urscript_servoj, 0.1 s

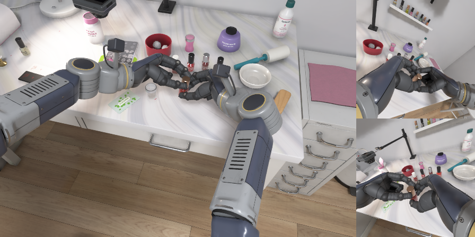R joints 60 53 -63 62 101 -58 -2, 608 -284 103, 5 81 -58, 100 -7 0, 17, tips 15 30 124, 24 62 126, 6 62 124, -10 43 56, -22 42 51. L joints -61 77 105 49 -7 -36 -21, 607 -277 136, 2 -91 -42, -100 -3 2, 15, tips 15 -33 125, 24 -62 126, 6 -62 125, -10 -40 63, -21 -40 57. Torso joints 508. Camera 168 -367 585, 58 13 -81, 24 -97 1
servoj([1.0462, 0.9236, -1.1006, 1.0746, 1.7564, -1.0050, -0.0281]) # right
rq_move(209) # right
set_thumb([0.015, 0.030, 0.124]) # right
set_index([0.024, 0.062, 0.126]) # right
set_middle([0.006, 0.062, 0.124]) # right
set_ring([-0.010, 0.043, 0.056]) # right
set_little([-0.022, 0.042, 0.051]) # right
servoj([-1.0700, 1.3373, 1.8260, 0.8627, -0.1137, -0.6329, -0.3680]) # left
rq_move(216) # left
set_thumb([0.015, -0.033, 0.125]) # left
set_index([0.024, -0.062, 0.126]) # left
set_middle([0.006, -0.062, 0.125]) # left
set_ring([-0.010, -0.040, 0.063]) # left
set_little([-0.021, -0.040, 0.057]) # left
set_torso([0.508])

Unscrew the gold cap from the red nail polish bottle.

servoj([1.0843, 0.8969, -1.1261, 1.1477, 1.6997, -0.9439, 0.0554]) # right
rq_move(249) # right
set_thumb([0.017, 0.045, 0.119]) # right
set_index([0.023, 0.054, 0.123]) # right
set_middle([0.006, 0.055, 0.122]) # right
servoj([-1.1124, 1.3297, 1.8307, 0.8879, -0.0467, -0.5652, -0.3905]) # left
rq_move(254) # left
set_thumb([0.017, -0.049, 0.119]) # left
set_index([0.023, -0.055, 0.123]) # left
set_middle([0.006, -0.056, 0.122]) # left
set_ring([-0.010, -0.040, 0.060]) # left
set_little([-0.020, -0.040, 0.056]) # left
